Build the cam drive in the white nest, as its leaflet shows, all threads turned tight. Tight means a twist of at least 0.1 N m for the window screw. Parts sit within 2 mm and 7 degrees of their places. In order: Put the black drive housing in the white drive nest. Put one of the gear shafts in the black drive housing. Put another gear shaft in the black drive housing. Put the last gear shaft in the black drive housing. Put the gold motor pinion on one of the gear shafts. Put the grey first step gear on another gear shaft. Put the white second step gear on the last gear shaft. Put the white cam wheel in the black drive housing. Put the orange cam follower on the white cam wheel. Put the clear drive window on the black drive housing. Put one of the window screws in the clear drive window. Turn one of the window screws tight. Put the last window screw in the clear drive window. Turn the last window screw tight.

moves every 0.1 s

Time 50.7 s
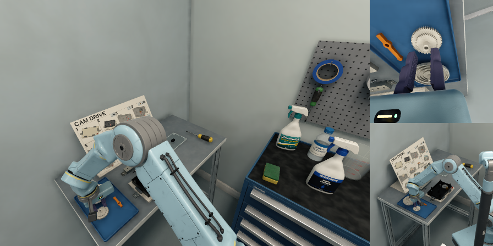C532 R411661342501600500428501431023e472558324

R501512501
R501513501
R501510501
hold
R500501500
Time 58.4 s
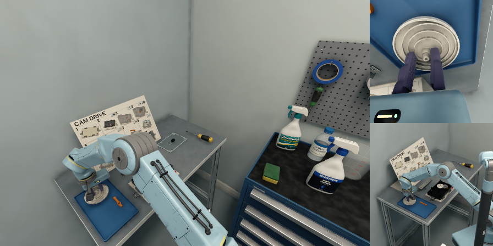C532 R398665362501600500427501431024e464575333

hold
R501502500500500500490
R501502500500500500490
R500502500500500500477
R500502500
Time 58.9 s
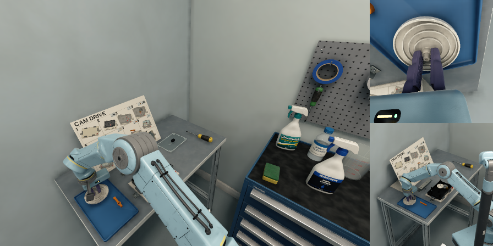C532 R398665362500600501427501431013e464575333

hold
hold
hold
hold
R500491500
R501478500
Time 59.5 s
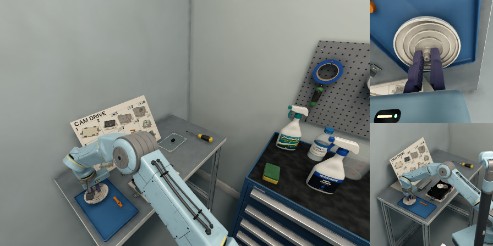C532 R398662362500600500427501431012e465575332

R506464502500502500500
R514460505500504500500
R529472510500508500500
R541488513500511499500
R548497516499512499500
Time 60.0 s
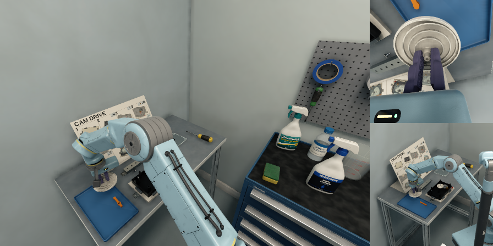C532 R410649366501600501420501440012e474562331

R548499516499512500500
R548500517500513500500
R547500516500513500500
R548500516500512500500
R549500517500512500500e529488504
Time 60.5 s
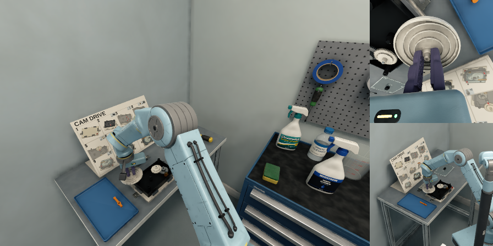C532 R439649376500600500407500463012e490553333

R548501516500513500500e528490504
R544504515500512500500e523492504
R531510510500508500500e513498505
R516516505500504499500e504504506
R505512502
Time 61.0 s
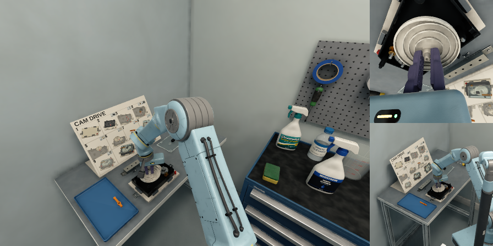C532 R455654382501600500403500478012e500550336

hold
hold
hold
R499503500500501500500
R499506500
R499507500500501500500
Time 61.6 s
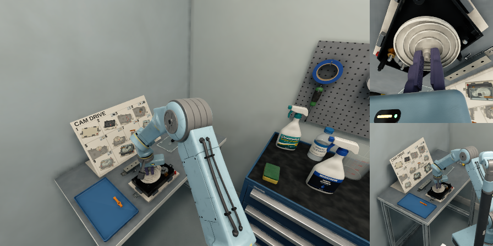C532 R455655382501600500402501478012e499552337

R500505500
hold
hold
R500500500
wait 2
R500502500
R500504500
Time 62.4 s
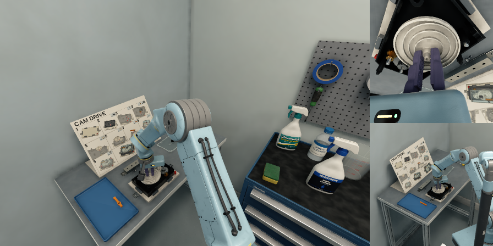C532 R455657382501600500402501479012e498552337

R500504500
R500503500
hold
hold
R500502500500500500510
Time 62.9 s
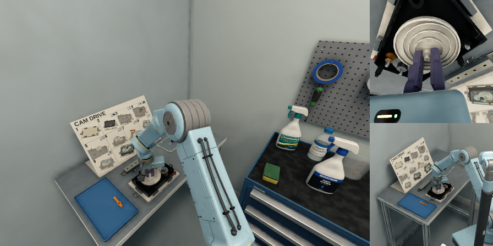C532 R455658382501600500402501479012e498553338

R500502500500500501506
hold
R500502500500500500500
R500495500
R499484500
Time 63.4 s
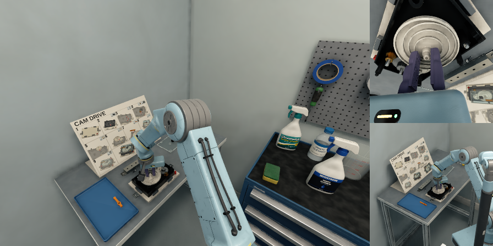C532 R455656382500600500402500479018e498552337

R494478494500497500506
R485482484500491500500
R476489476500485500500
R472495472500482500500
R471499470500482500500
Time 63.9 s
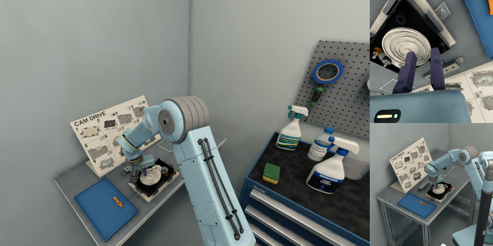C532 R444650371500600500410500457024e496548331

R471500469500482500500
R471500469500481499500
R471500470500481499500
R472507472500483500500
R475520475500485500500
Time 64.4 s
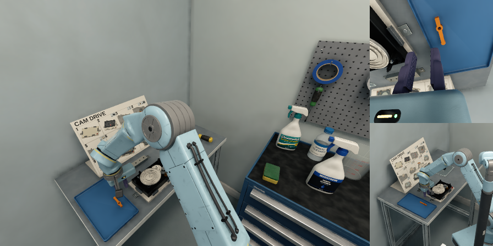C532 R430651356501600501427501432024e488549327

R483528482499489500500
R492529491
R499522498
R500510500
hold
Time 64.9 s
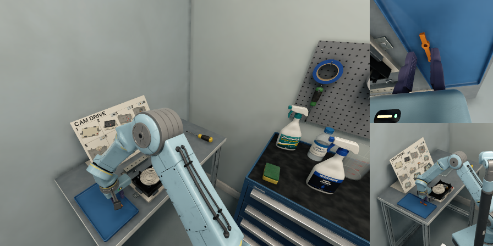C532 R426662351501600500434500425024e481555329

hold
hold
R501508501
R501516502501499500500e497509508
R501517501e497509508
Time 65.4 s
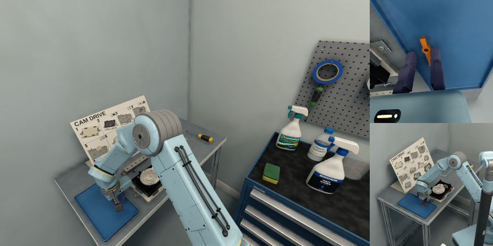C532 R426667352501600500435501424024e480557331

R501512501500500500500e497506504
hold
R500502500
hold
R500500500500500500476
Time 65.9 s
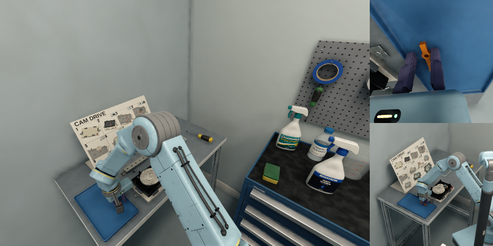C532 R426669352501600500435501424024e479559332

R500500500
hold
hold
hold
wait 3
R500489500
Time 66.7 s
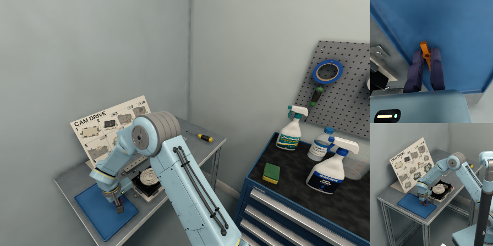C532 R426669352501600500435501424013e479559332

R500476500
R501464501500502500500
R502461504500506500500
R505470510500515500500
R509484516500524500500
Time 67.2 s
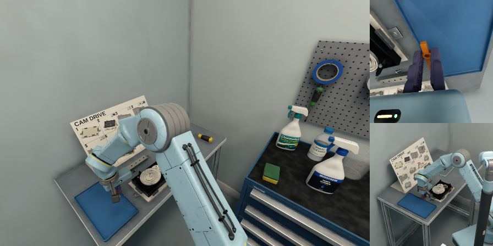C532 R427652354501600501426501432013e485550327

R510495519500529500500
R511498519500531500500
R511500519500531500500
R511500519500531500500
R511500520500531500500
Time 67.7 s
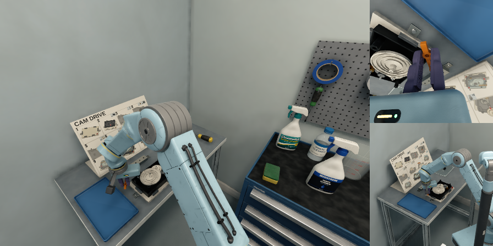C532 R433651364501600500401501483013e486550327

R511500520500530500500
R511501519500530500500
R511500519500531500500
R511500519500531500500e501503505
R511501518500529500500
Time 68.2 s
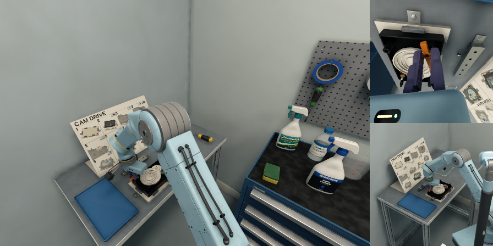C532 R439651375501600500409501541013e486551328

R508506515500523500500
R505511510501515500500
R503509505501507500500
R501502501500502500500
hold
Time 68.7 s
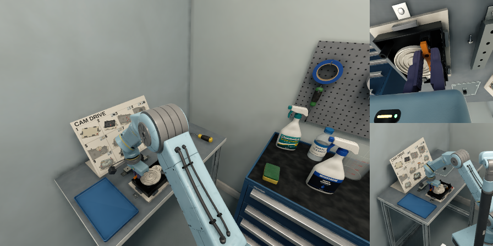C532 R442654380501600500422501562013e484554330

R500500500
R500501500500500500500
R500503501
R499505501500501500500
R499505501
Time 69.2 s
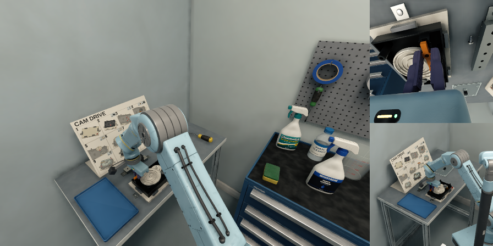C532 R442656380501600500422501563013e484554331

R500504500
R500503500
R500503500
hold
hold
hold
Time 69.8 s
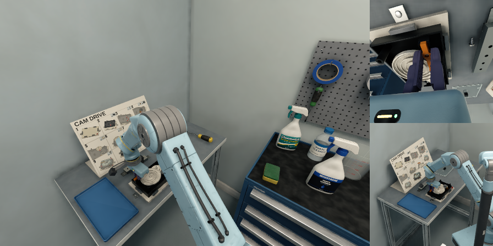C532 R442657380501600500422501563013e484555331

R500502500
R500503500
R500503500
hold
hold
R500501500500500499510
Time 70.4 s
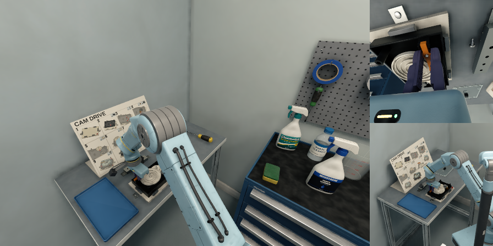C532 R442658380501600500422501563013e483556332

R500500500500500499506
R500500500500500500500
hold
R500493501
R499481501
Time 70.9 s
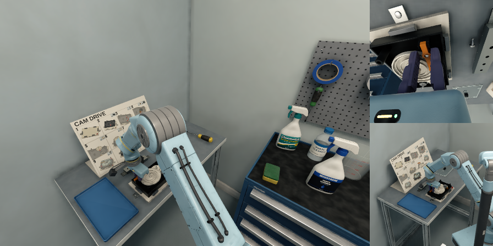C532 R442657380502600500422501563019e483555331

R504476511502494500518
R512482529505484501500
R519491544508476501500
R522496550510472501500
R522499552510470501500
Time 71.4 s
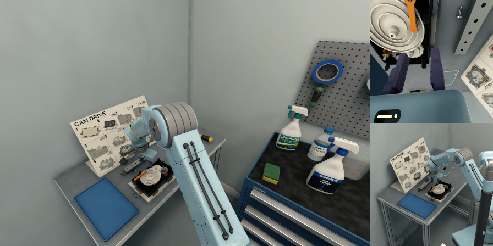C532 R448649397498599511406495535037e491554336

R523500553510469502500
R522500553510470502500
R522500553511470502500
R522500552511470502500
R522500552511470501500
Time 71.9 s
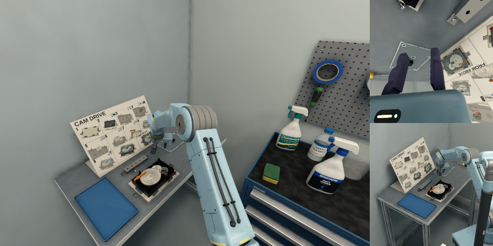C532 R460649425485596524403491477037e507564350

R521500552510470501500
R520500550510471502500
R520501546509473502500
R518503540508476502500
R515505536507479502500
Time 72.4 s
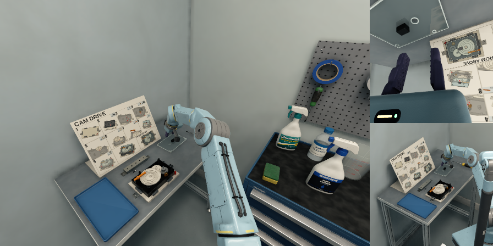C532 R471649451469591528428497430037e520584364

R512510528506484501500
R507519517504490501500
R502518507502495501500
R501510503
hold
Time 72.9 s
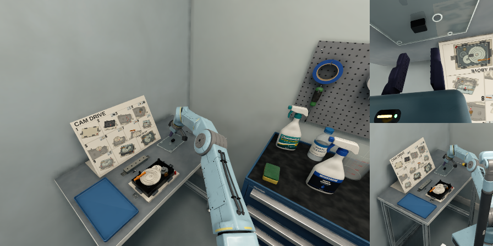C532 R475656459463589527442500419037e521599369

hold
hold
hold
R500509500
R501519501
R502524502
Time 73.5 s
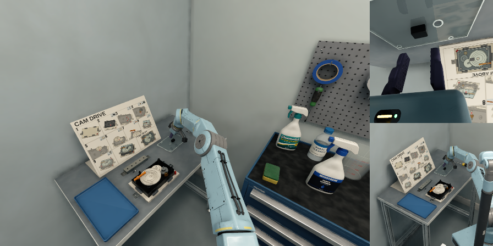C532 R475660459463589527442500419037e521601370

R502522501501500500500
R501518501
R500512501
R500507501
hold
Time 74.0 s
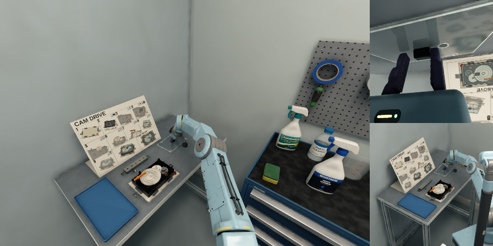C532 R475669460462588528442501419037e521605370

hold
R500500500500500500463
hold
hold
hold
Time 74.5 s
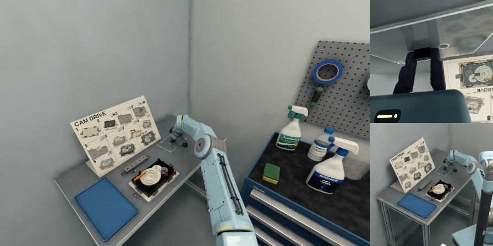C532 R475669460462588528442501419023e521605371

hold
hold
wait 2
R500488500
R500474499
R499461495
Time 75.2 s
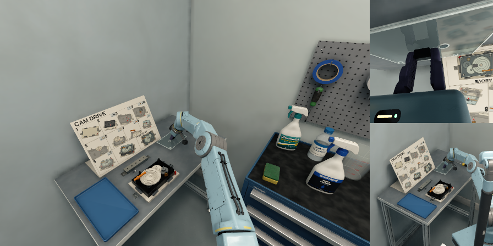C532 R475663460462588528442501419023e521602370

R498459489e509467492
R496470480
R493486471500501500500
R491496466
R491498460
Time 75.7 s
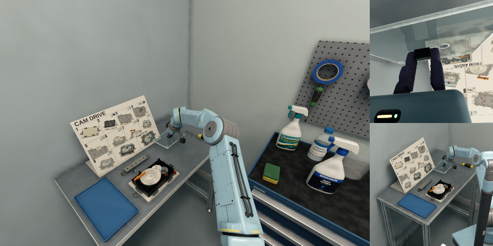C532 R472651448463588529441501419023e528582364

R491499455
R489500452500501500500
R488500450
R488500449499501500500
R489500449
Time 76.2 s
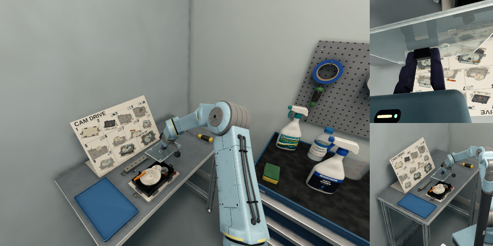C532 R466650419463588529439501421023e529562352

R488500450
R489501450500501499500
R489501450
R488500451500501500500
R491500461
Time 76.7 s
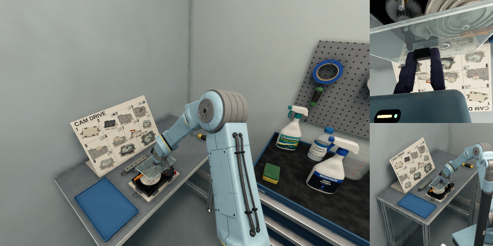C532 R460650392464588530438501422023e520547338

R494500471
R497500485
R499500495
R500500500
hold
hold
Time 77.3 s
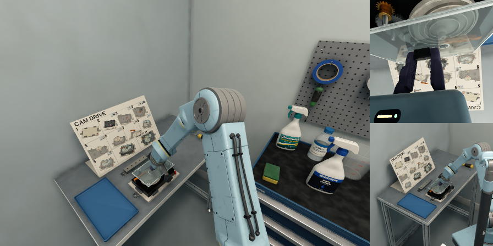C532 R459650387464588530438501422023e516544333

R500503500500501500500
R500506500
R500507500
R500505500
hold
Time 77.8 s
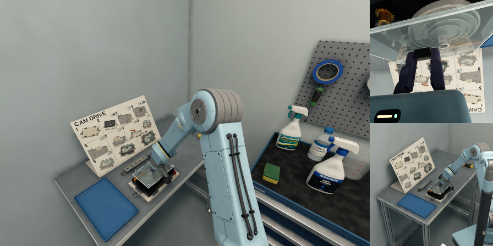C532 R459653387464588530437501422023e515545334

hold
R500500500
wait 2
R500501500
R500502500
R500503500
R500503500
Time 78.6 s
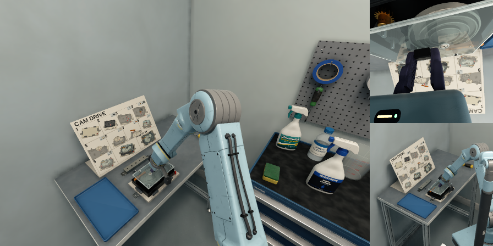C532 R459654387464588530437501422023e514545334

hold
hold
R500502500500500500510
R500502500500500500507
hold
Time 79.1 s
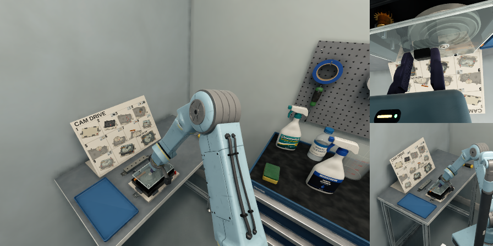C532 R459654387464588530437501422030e514545335

hold
R500497500
R500486499
R494480501498500498489
R483485505495499494500
R473495509492498490500
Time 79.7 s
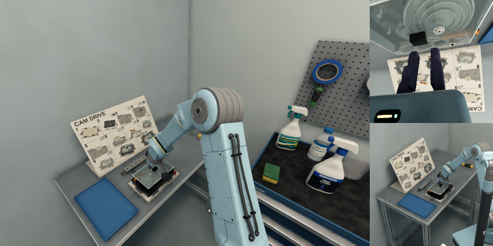C532 R456648388467590527437501422019e514544333

R467501511490497487500
R466503512489498486500
R465503512489498486500
R466507511490498486500
R468516510490498487500
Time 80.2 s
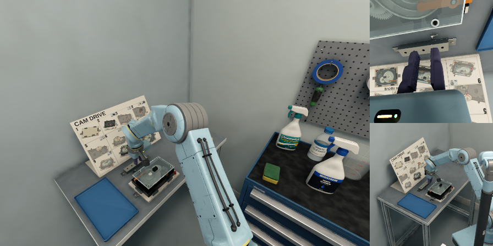C532 R437650394491599508441501419019e495558342

R475523507492498490500
R488526504496499494500
R497520501
hold
R500502500
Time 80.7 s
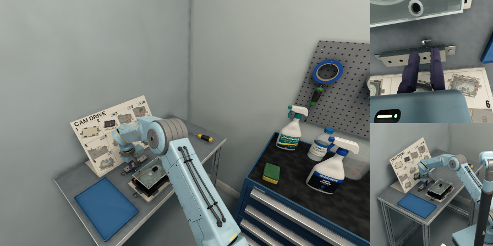C532 R431660396501600500443501418019e484572346

hold
hold
R500506500500500500506e503503503
R500513500500499500500
R501517500
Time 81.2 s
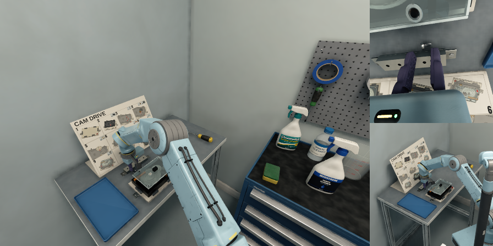C532 R431664396501600500444501417025e485573347

R500515499500498501500
R500513500
R500510501500500500500
R500507501
R501505500
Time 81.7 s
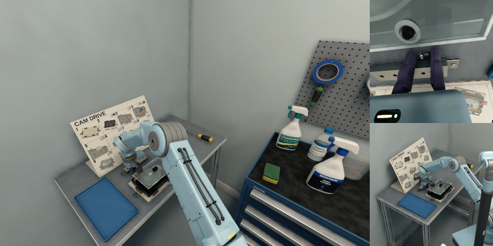C532 R431669396500600500444500417025e484577349

R501503501
hold
R500500500
R500500499500500500475
hold
R500500500
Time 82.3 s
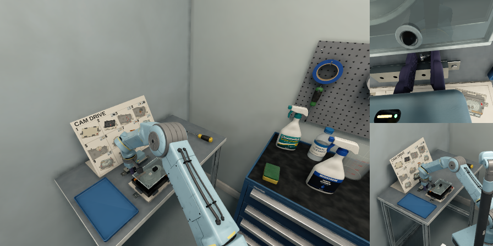C532 R431670396500600500444500417019e484577349

hold
hold
hold
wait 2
R500498500500505500500
R501496499500510500500
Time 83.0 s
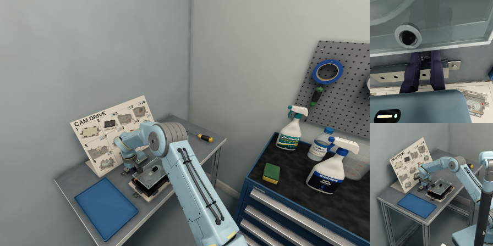C532 R431670396500600500442500419016e484577349

R501496499500514500500
R501498499500516500500
R501500498500516500500
R501500498500517500500
R501500499500516500500
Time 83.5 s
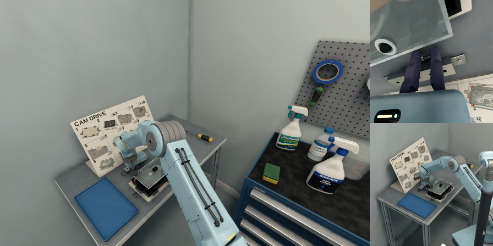C532 R432669395500600500421501439016e483575347

R501501499500515500500
R502503499500512500500
R501504499500509500515
R500503500
hold
